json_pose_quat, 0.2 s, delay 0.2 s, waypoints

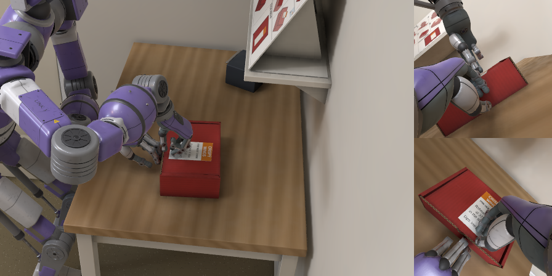R 446 -96 879, -27 1 -96, 93 27 -26, 7, tips 15 37 124, 24 59 126, 6 59 126, -10 40 66. L 399 -87 819, 68 -2 -73, -73 2 -68, 16, tips 15 -31 124, 23 -62 126, 6 -63 126, -10 -40 66. Base. Camera 612 -1300 1892, -4 78 -63, 99 9 4
{"right": {"position": [0.446, -0.096, 0.879], "rotation": [0.113, -0.601, -0.788, 0.077], "gripper": 0.007, "thumb": [0.015, 0.037, 0.124], "index": [0.024, 0.059, 0.126], "middle": [0.006, 0.059, 0.126], "ring": [-0.010, 0.040, 0.066]}, "left": {"position": [0.399, -0.087, 0.819], "rotation": [0.256, -0.649, 0.666, -0.264], "gripper": 0.016, "thumb": [0.015, -0.031, 0.124], "index": [0.023, -0.062, 0.126], "middle": [0.006, -0.063, 0.126], "ring": [-0.010, -0.040, 0.066]}, "base": [0.000, 0.000, 0.000]}

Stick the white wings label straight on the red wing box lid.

{"right": {"position": [0.446, -0.096, 0.887], "gripper": 0.006, "index": [0.024, 0.058, 0.126], "middle": [0.006, 0.058, 0.125]}, "left": {"rotation": [0.260, -0.652, 0.661, -0.266], "gripper": 0.017, "middle": [0.006, -0.064, 0.126], "ring": [-0.010, -0.040, 0.065]}}
